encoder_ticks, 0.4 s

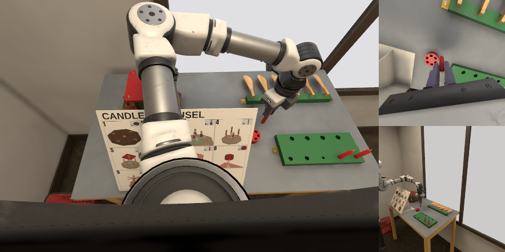R joints -16 101 98 114 83 78 -127, 585 -291 127, 1 0 -100, 50 -87 1, 13. Torso joints 657. Base. Head -2 60. Camera 236 -2 651, 50 -2 -87, -3 -100 0
1866,3200,3168,3348,2997,2932,607,13,657,0,0,2048,2026,2731

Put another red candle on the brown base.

1725,3199,3177,3287,2991,2934,692,0,657,0,0,2048,2026,2730
